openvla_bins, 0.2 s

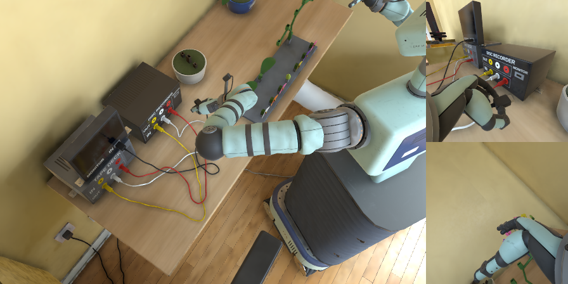R 439 -497 1212, -92 28 -27, -35 -90 25, 81, tips 13 -10 103, 18 89 104, 3 90 105. L -53 -136 1326, -40 -18 90, 81 -53 26, 10, tips 14 -21 91, 15 -51 92, 5 -38 53. Base. Camera 1182, 0 -45 -89

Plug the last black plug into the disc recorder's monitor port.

128 128 128 128 128 128 255 128 128 128 128 128 128 128 128 128 118 129 121 128 116 103 0 128 128 128 128 128 128 128 128 128 128 128 128
